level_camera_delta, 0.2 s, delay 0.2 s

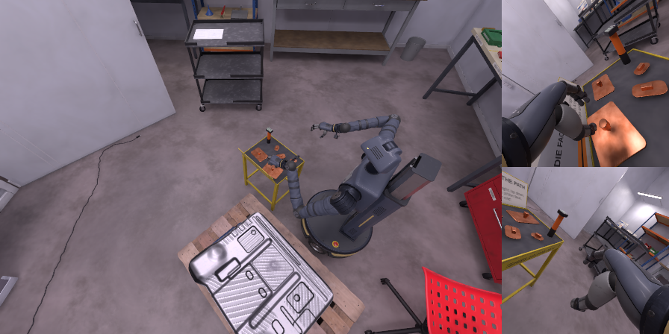R 499 1248 1136, -36 91 19, -78 -41 48, 78, tips 15 0 124, 23 93 126, 6 93 125, -10 40 66, -22 39 60. L 141 1283 874, -21 95 23, 65 31 -70, 45, tips 15 -17 124, 24 -77 125, 6 -77 125, -9 -40 66, -21 -39 59. Base. Camera 1902, -1 84 55, 100 2 0

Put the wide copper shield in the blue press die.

R500500500500500500501t500500500i500500500m500500500r500500500l500500500 L502525503500502500500t500500500m500500500r500500500l500500500
